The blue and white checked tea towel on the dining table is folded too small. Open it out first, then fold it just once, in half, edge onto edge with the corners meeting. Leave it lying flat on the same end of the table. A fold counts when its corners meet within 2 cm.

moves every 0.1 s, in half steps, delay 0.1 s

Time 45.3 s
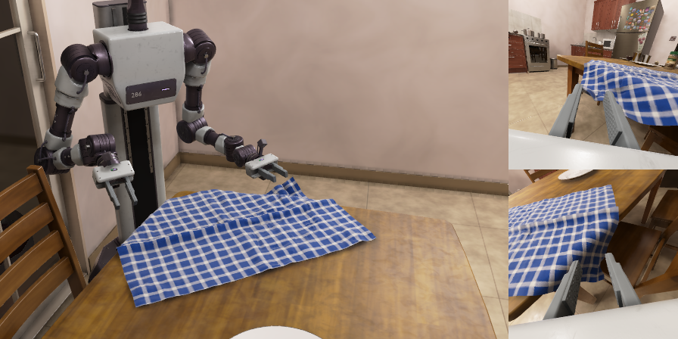C526 R409692583545550426415498447042e327695666 L522701647555497416417512445036e436698748

R530464462505506498500e598524471 L485468499530486507500
R539470449507506499504e617520461 L488452480528490511504
R546478441506506501500e648516471 L493440462525492513500
R551484441508504502500e618504451 L496440452522494514500
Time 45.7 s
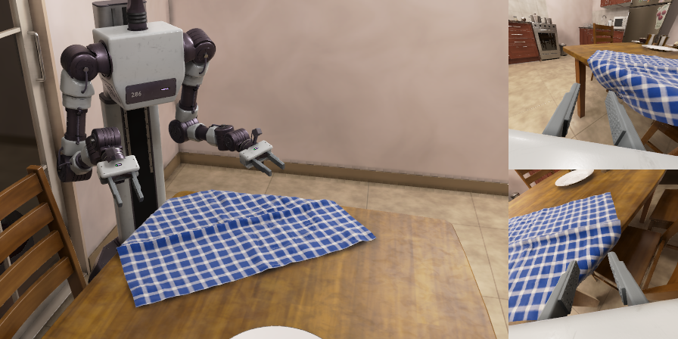C526 R415686574543553427413501450050e345700662 L519694646561516422421519442044e429698745

R536490458e560494444 L498454462515496510500e518512430
R514494478502502501500 Le536506488
L498494499e548504533
Le553502545
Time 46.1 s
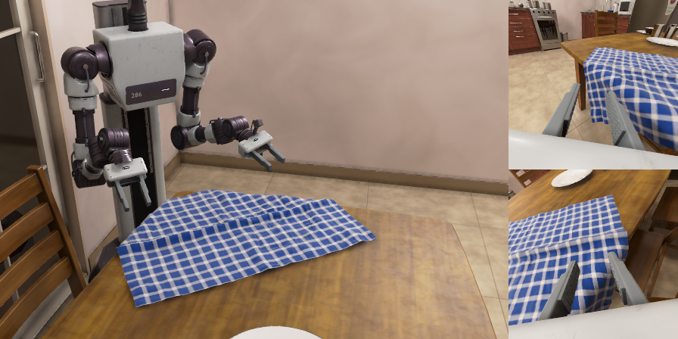C526 R421685566541556428412501452050e361700654 L519687639561526426421519442044e433700733

R512498491502502501504 L500494488504500505503e553504506
R529500463505502503500 L499486461513500514500e528508424
R529502455505502503500 L495480447516500516500e512506390
R522504473 L494486465e521502436
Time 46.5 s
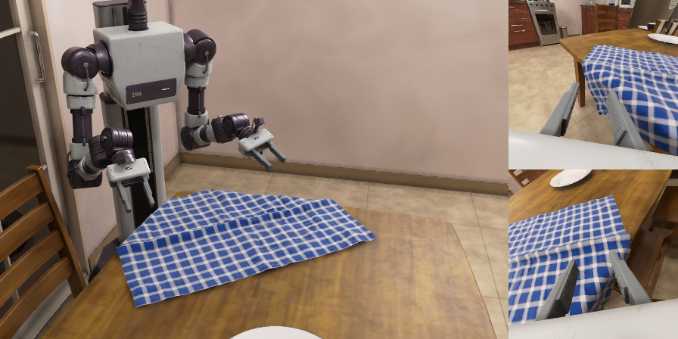C526 R425685563540557428412501453054e359698647 L519685635560533427420518442047e441701733

R505498496 Le544500499
Le557502529
R504498500 L499500497503500504500e550500505
R517506477502502501500 L499508468511500513500e518496430
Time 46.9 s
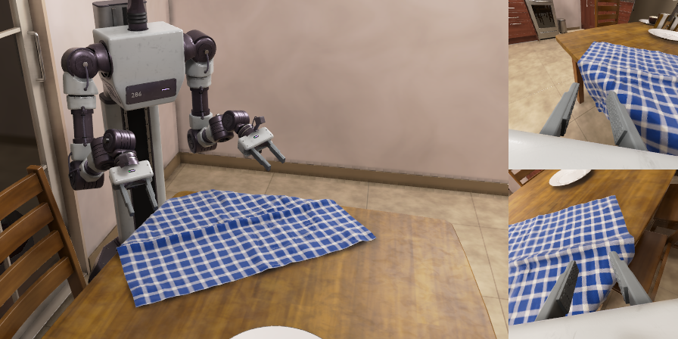C526 R426685561539558429412502453054e361697644 L518684633559537428420518443047e448701728

R527514460504504502504 L497512439518502521503e489484353
R528516456505504503500 L491516429519504524500e483470322
R525516466 L487518436518504521500e512460340
R526510473503500504500 L490518447516504520500e540454365
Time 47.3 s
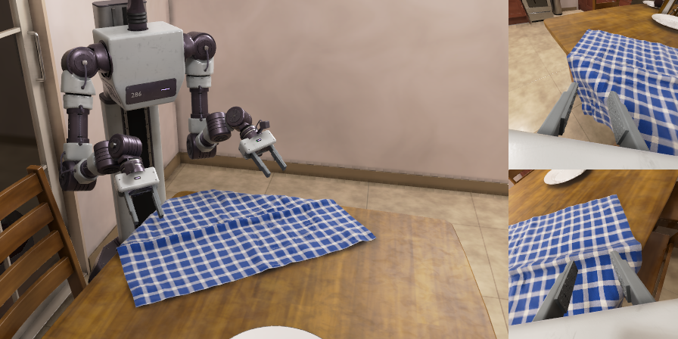C526 R431688553537560429411501455058e358693634 L517687622552552432417513446050e449699707

R527512467503502504500 L495512468511502513500e541462413
R531516460504502502500 L498508487505500507500
R524512470
R510502490500500500503
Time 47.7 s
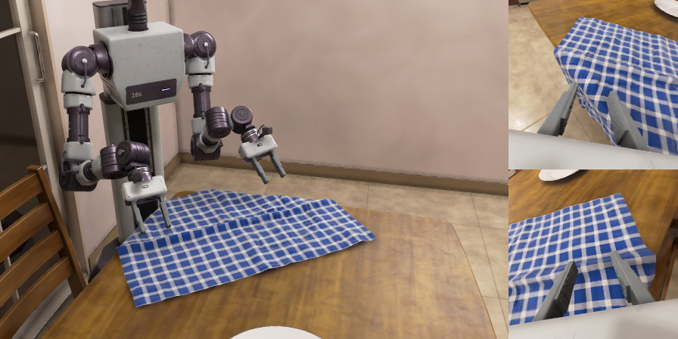C526 R437691546535563430410501456058e361689627 L516689616547559435415510448050e455692690

hold
hold
hold
hold
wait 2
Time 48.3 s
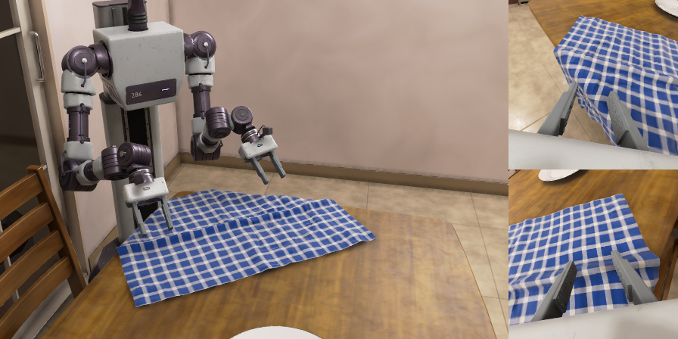C526 R437691546535562430410501456061e362688625 L516689616547559435415510448050e455692689

hold
R502500501
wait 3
L499496502
L499492497
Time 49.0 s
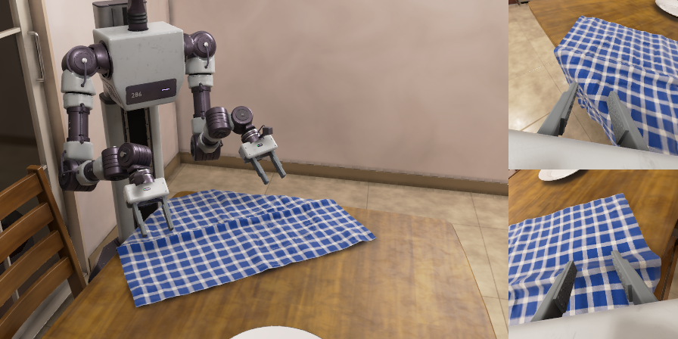C526 R438691546535562430410501456061e361688625 L516689616547559435415510448050e455692689

L503488490497502501500
L504482480496504503500e512498500
L505478473496504503500e519500499
L505470466494506503500e523496496
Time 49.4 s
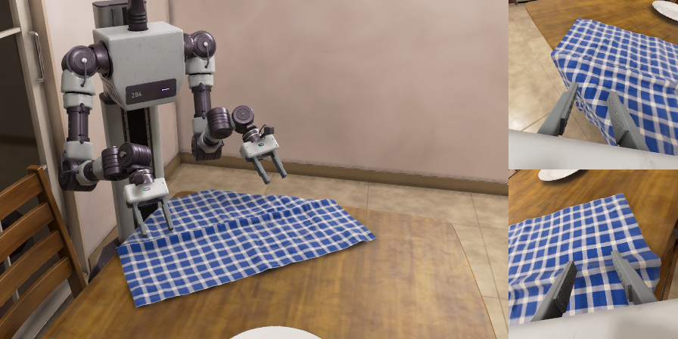C526 R438691546535562430410501456061e361688625 L517687613545559433414508449050e456692689

L501474462494508506500e522498498
L497476460498508508500e523496496
L491480458501508510500e523492495
L486488463505508512500e520492493
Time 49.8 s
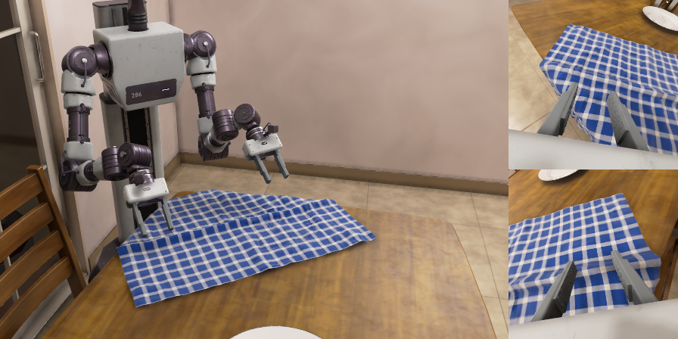C526 R437691546535562430410501456061e362688625 L518684606541559430412504452050e462691689

L484498471508506511500e518494492
L485506478511504513500e516492491
L487514486514500512500e515492493
L492520493517498511500e515492493
